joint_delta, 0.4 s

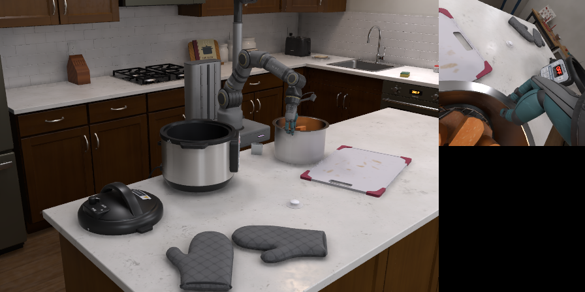R joints 6 27 2 79 -26 64 73, 553 -93 149, -7 20 -98, 36 -91 -21, 7, tips 13 23 104, 18 45 106, 3 40 104. Torso joints 587. Base. Camera 1816 -1592 753, -71 62 -33, 65 76 0

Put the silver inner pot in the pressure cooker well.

R498499500503499499502522t500495501i500514499m499516501 B500500500
